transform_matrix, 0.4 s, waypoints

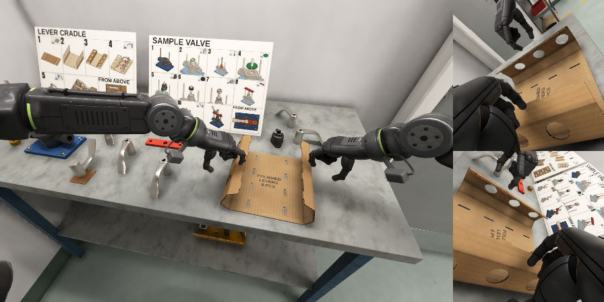R 507 -150 967, 5 11 -99, 46 88 12, 28, tips 13 11 103, 13 66 100, 5 37 61, -8 34 55, -18 33 50. L 478 86 961, 5 -13 -99, -37 92 -14, 43, tips 12 -2 99, 12 -77 100, 5 -36 62, -8 -33 56, -18 -33 50. Base. Camera 135 16 1348, 71 14 -69, 20 -98 0
right matrix: -0.887 0.458 0.053 0.507 0.461 0.881 0.111 -0.150 0.004 0.123 -0.992 0.967; gripper: 0.028; thumb: 0.013 0.011 0.103; index: 0.013 0.066 0.100; middle: 0.005 0.037 0.061; ring: -0.008 0.034 0.055; little: -0.018 0.033 0.050
left matrix: -0.926 -0.374 0.049 0.478 -0.378 0.916 -0.133 0.086 0.004 -0.142 -0.990 0.961; gripper: 0.043; thumb: 0.012 -0.002 0.099; index: 0.012 -0.077 0.100; middle: 0.005 -0.036 0.062; ring: -0.008 -0.033 0.056; little: -0.018 -0.033 0.050
base: 0.000 0.000 0.000

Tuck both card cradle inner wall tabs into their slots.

right matrix: -0.886 0.461 0.055 0.507 0.465 0.879 0.106 -0.150 0.001 0.119 -0.993 0.967; gripper: 0.043; thumb: 0.012 0.001 0.099; index: 0.013 0.078 0.101; middle: 0.005 0.037 0.063; ring: -0.009 0.034 0.056; little: -0.017 0.033 0.050
left matrix: -0.912 -0.408 0.048 0.483 -0.411 0.905 -0.108 0.087 0.000 -0.118 -0.993 0.960; gripper: 0.042; index: 0.013 -0.077 0.100; ring: -0.008 -0.034 0.055
